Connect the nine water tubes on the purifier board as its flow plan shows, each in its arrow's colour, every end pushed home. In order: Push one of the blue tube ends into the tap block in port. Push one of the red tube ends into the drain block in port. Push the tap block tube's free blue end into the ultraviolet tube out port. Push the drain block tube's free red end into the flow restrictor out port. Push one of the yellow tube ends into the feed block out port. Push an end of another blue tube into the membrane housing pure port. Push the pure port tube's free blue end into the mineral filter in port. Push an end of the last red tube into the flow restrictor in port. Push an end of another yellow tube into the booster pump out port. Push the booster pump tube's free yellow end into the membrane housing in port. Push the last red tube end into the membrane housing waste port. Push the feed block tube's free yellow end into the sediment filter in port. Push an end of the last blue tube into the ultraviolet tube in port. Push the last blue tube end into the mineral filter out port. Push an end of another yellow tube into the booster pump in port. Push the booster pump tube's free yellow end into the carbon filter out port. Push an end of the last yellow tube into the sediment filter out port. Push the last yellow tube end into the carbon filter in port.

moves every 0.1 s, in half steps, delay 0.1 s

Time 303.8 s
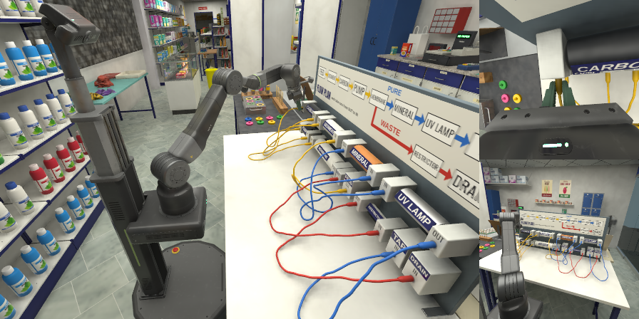C530 R580610568532591526507526404018e485554500

hold
hold
R492486495
R485466489
R481454485
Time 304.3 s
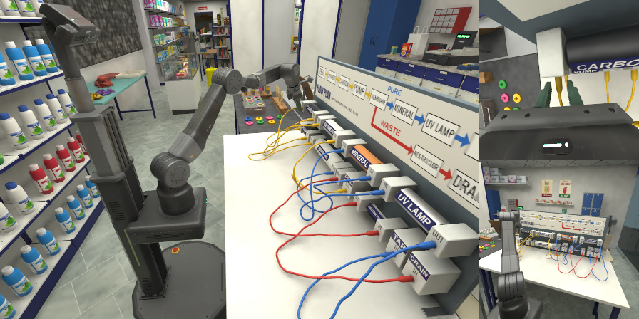C530 R579607567532591526507525404030e484551499

R483456485
R489468489
R492482493
R496492496
hold
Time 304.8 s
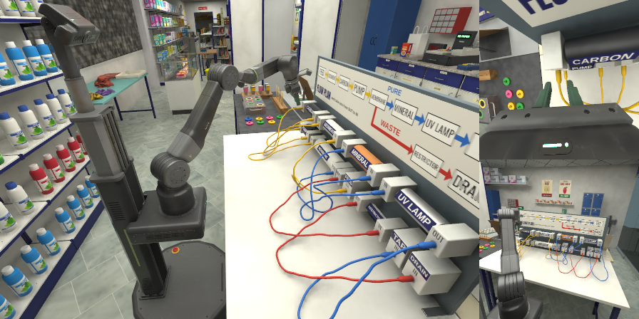C530 R576600565532591526507525404030e481548497

R498496498
hold
hold
R481496485498500500500
R462492467496500500500
R439484450492500499500
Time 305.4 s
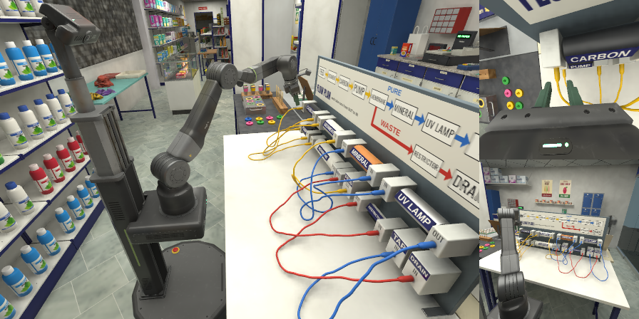C530 R571599561532591524507523403030e478544494

R422484437488500499500
R409484426486500499500
R403484419484500499515
R403484419484500499500
R405484421484500499540
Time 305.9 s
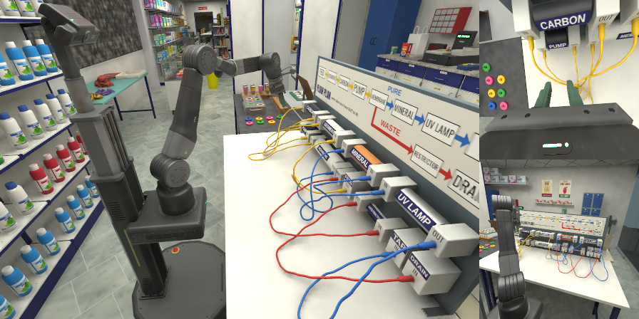C530 R549595542534593513507511401030e458526478

R411484426484500501540
R422484433486502501540
R443490452490502499540
R466494472494500500540
R483496485
